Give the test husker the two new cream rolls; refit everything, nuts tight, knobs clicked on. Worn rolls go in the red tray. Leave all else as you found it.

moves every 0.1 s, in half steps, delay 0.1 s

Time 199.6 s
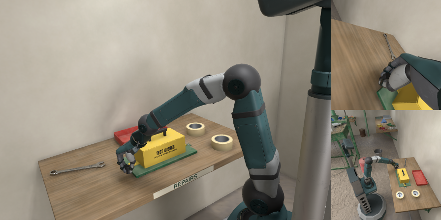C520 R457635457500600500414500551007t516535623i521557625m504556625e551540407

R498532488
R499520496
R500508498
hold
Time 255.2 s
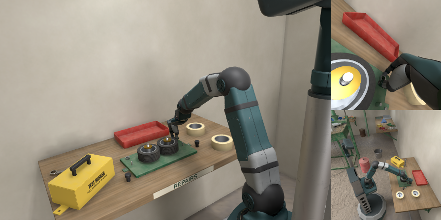C520 R506638528500600500460500592006t516531624i516561625m506545563e552546430

R500492500t500496500i501505500
R500484500t500495500i500506500m500498503
R500472500i499504500m500498507
R500468500m500499509
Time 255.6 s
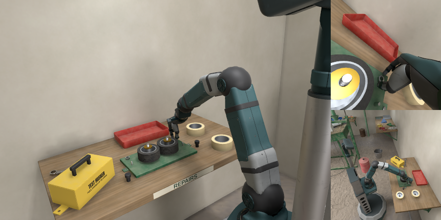C520 R506636528500600500460500592014t516527624i516567625m506543565e553545430

R500478500t499499500
Rm500501504
hold
hold
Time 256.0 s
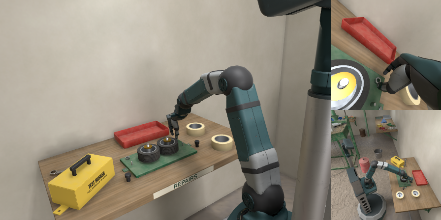C520 R506632528500600500460500592016t515525624i516568625m506543573e553545428

Rt500499501i500502501m500500502
Rt500491502i500511502m499501511
Rt500478502i503523502m498512533
Rt500470499i507530498m498541546
Rt500473496i506524496m500554537
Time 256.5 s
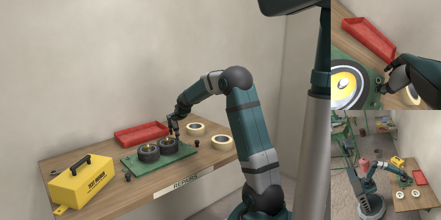C520 R506632528500600500460500592043t515510627i517587628m505549599e553545428

Rt501483497i505514497m502548516
Rm502527502
hold
hold
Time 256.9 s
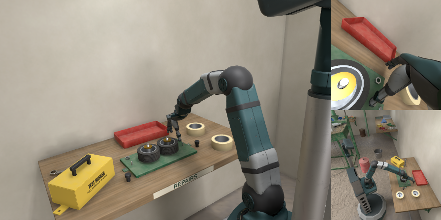C520 R506632528500600500460500592096t516488623i523605625m506604625e553545428

hold
R500484498t499506501i500497500m500496500
R497466496t499516501i500488500m500488500
R497460492t500515501i500490500m500488500
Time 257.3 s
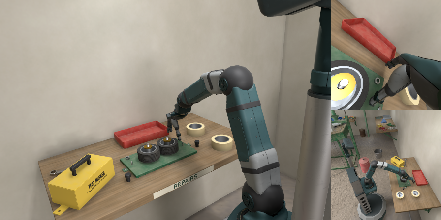C520 R506630527500600500460500592095t515492624i523601626m506603625e553544428

R494462487500498500500t500512500i501493499m500488500
R491466481t500512500i501491499m500488500
R491466477500496500500t500513500i500489500m500488500
R490472471500496500500t500506500i500488500m500488500
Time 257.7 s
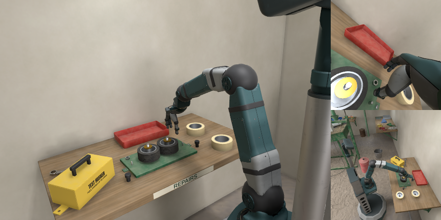C520 R505622524500600500459500591062t515510624i524587625m506587625e555543423

R487478470500496500500t500503500i500495500m500495500
R485482466500494500500t500498500i500499500
R485486464500494500500t500504500i500498500m500499500
R484492462498494500500t500503500i500497500m500498500
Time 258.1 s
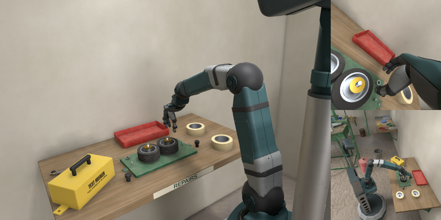C520 R502617517500600501455500589051t515514624i524580625m506579625e556541418

R482496462498494500500t500505500m500497500
R482500462500492500500t500500499i500499500m501500500
R484504462500492500500t500499500m501500500
R487514466500494500500t500499500
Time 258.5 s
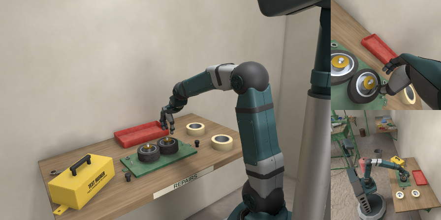C520 R499616509500600500450500587045t515517624i524577625m506577625e558539412

R488522471498496500500
R489528483
R495534493500498500500
R498530498
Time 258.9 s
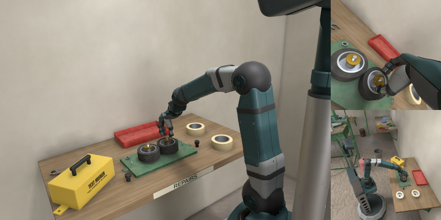C520 R497621504500600500448500586045t515517624i524577625m507577625e559539410

R500522500
R500512500
hold
hold
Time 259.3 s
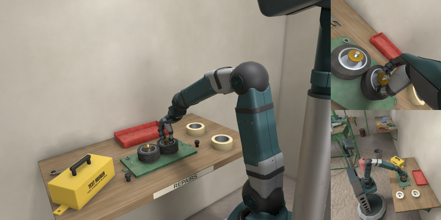C520 R497626504500600500448500585045t515517624i524577625m507577625e558539412

hold
Rt500505500i500495500m500495500
hold
Ri500495500m500495500
Rt500504500i500495500m500495500
Ri500495500m500495500
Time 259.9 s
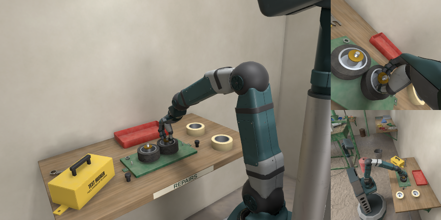C520 R497626504500600500448500585037t515521624i524573625m507573625e558539412

Rt500504500i500495500m500495500
Rt499500500i500499500m500499500
Rt500505499i499498499m499497499
Rt501511498i499495499m499495498
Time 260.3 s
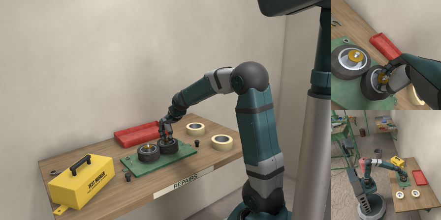C520 R497625504500600500448500585031t515522625i524568626m507569626e558539412

Rt501515496i499493498m499493497
R500496500t501514497
R500488500t501514497i499492498m500492498
R500478500
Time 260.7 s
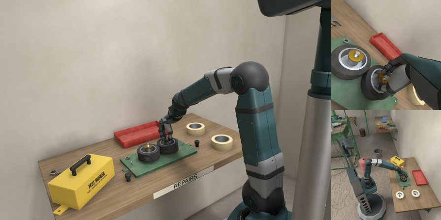C520 R497625504500600500448500585028t515525624i524567625m506569625e558539411

R500470500t500512498i499494499m500493498
R500472500t500509498i499495499m500494498
hold
R500496500t501512497
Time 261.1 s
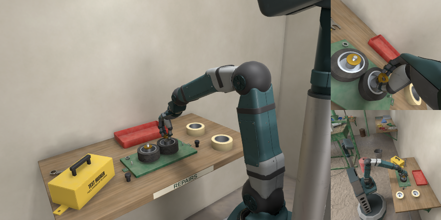C520 R497620504500600500448500585029t515524624i524567625m506569625e559539410

Rt501513497i499494499m500493498
hold
R503496508500502500500
R509490519500504500500
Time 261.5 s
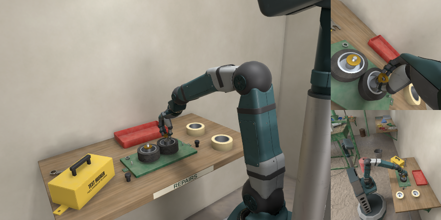C520 R497620504500600500448500585029t515524624i524567626m506569625e559539410

R516490538500506500500
R523498559500510500500
R527514573500512500500
R529532577500512500500
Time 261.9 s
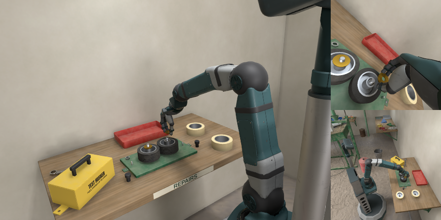C520 R500618512500600500452500588029t515524624i524567626m506569625e557540414

R528548567500510500500t501514497i499493498
R521560549500508500500
R515558530m500492497
R508550515502502500500
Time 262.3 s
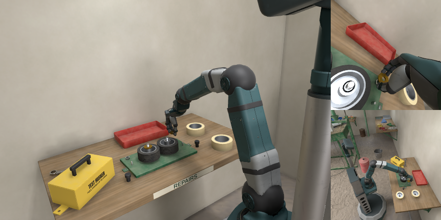C520 R505628526500600499459501591028t515524624i524567625m506569625e554544426

R505538505t500510498i500496499m500495498
R502526500
R500514500
hold
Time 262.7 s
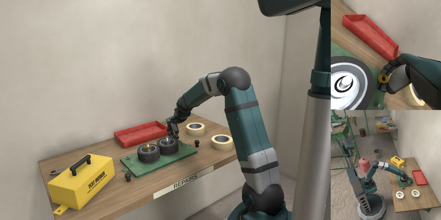C520 R506636528500600500460500592029t515524624i524567625m506569625e552545430

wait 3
Rt500505499i499498499m500497499
R500502500t500501500i500499500m500499500
Rt500498500i500502500m500502500
R500498500t500496500i500504500m500504500
R500490500t500493500i500510500m500508500
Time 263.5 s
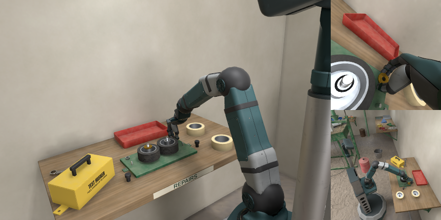C520 R506637528500600500460500592031t515522625i524568626m506570625e552546430

R500478500
R500462498t501497500i500505500m500503500
R499450492t501500500
R493440479500498500500
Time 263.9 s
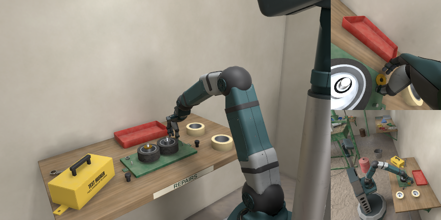C520 R506633528500600500460500592046t515516624i524577626m507577625e553545428

R487436466500494500500
R480444448500492500500
R474458433500490500500
R471480425500488500500
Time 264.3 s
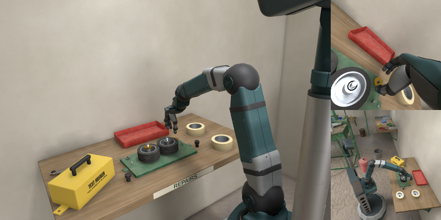C520 R503620520500600500456500590045t515517624i524577625m507577625e556541420

R471500427498488500500
R478516447498490500500
R485524468
R491520483
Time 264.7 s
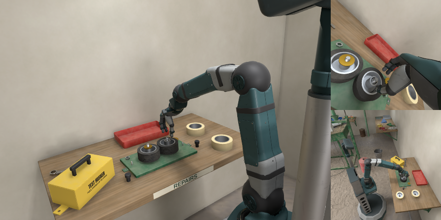C520 R499618507500600500450500587045t515517624i524577625m507577625e559539411

R495508495500498500500
hold
hold
R500506500t500505500i500495500m500495500
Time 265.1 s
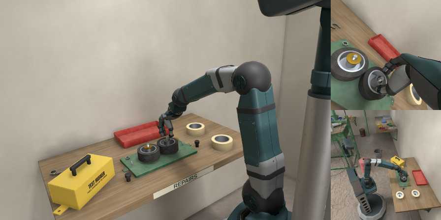C520 R497621504500600500448500585045t515517624i524577625m507577625e559539410

R500514500
R500520500t500505500i500495500m500495500
R500520500i500498500m500498500
R500518500t500508498i499496499m500496499
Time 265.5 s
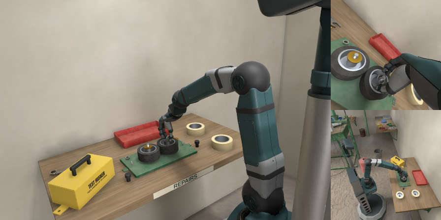C520 R497624504500600500448500585036t515521625i524572625m506572625e558539411

R500516500t500503500i500498500m500498500
R500510500t500499500i500499500m500500501
Ri500501500m500501500
Ri500501500m500501500
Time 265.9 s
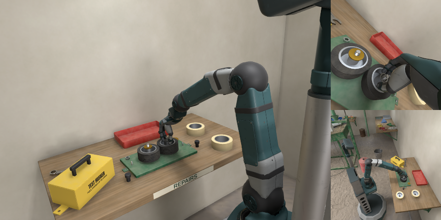C520 R497627504500600500448500585029t515525624i524569625m506570625e557539412

hold
Rt500504500i500496500m500495500
hold
Rt500504500i500495500m500495500
Rt500499500i500496500m500500499
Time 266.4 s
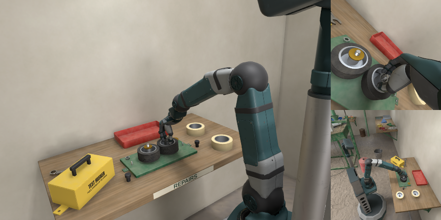C520 R497627504500600500448500585026t515526624i524567625m507567626e557539412

Rt500502500i500499500m500498499
R500500500t501510498i499497499m500494498
Rt501515496i499495498m500492497
Rm499493498
